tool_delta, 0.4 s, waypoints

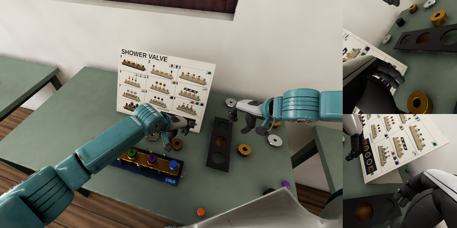R 238 467 342, 0 100 0, -38 0 92, 37, tips 15 21 124, 24 73 125, 6 73 125. L 23 551 343, 0 100 0, -73 0 -69, 60, tips 15 -9 124, 24 -84 125, 7 -84 126. Base. Head -19 50. Camera 622, 0 77 64, 100 0 0

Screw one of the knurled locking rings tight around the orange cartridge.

R500500501500500500501t500500500m500500500 L502500545500500500501t500500500i500500500m500500500 B500500500
